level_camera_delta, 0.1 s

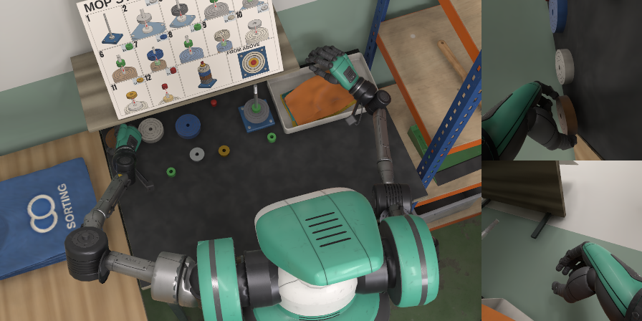R 146 1575 1012, -78 34 53, -24 -94 24, 20, tips 15 29 124, 21 64 125, 4 65 125, -12 64 122, -28 67 109. L -430 1679 829, -65 64 41, -53 1 -85, 46, tips 15 -5 125, 15 -89 125, 6 -45 63, -10 -42 56, -22 -42 51. Base. Camera 1709, -4 91 41, 100 4 0

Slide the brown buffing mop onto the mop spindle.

R500500500t500500500i500500500m500500500r500500500l500500500 L503481498500500500485t500482499i501518499r500500500l500500500 B500500500
